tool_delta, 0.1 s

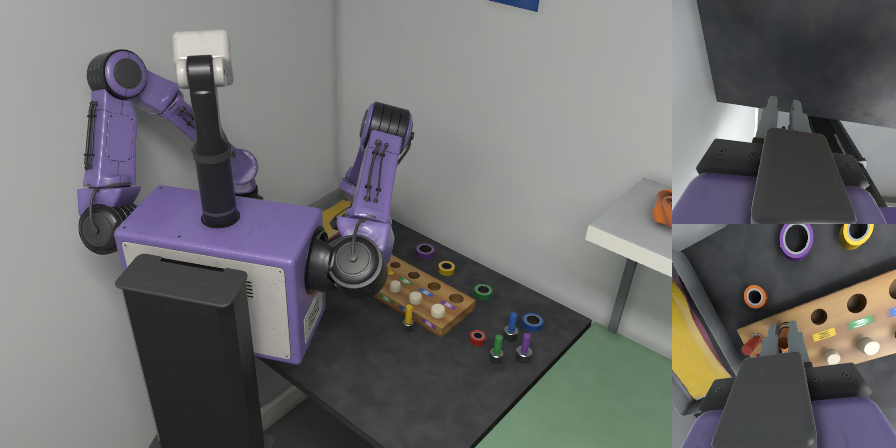R 96 1078 1471, 27 94 20, 58 0 -81, 15. L -226 991 1351, 0 100 0, 71 0 -70, 20. Base. Camera 1159, -1 57 82, 100 2 0

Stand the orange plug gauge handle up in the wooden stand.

R499500504500500500493 L500500500
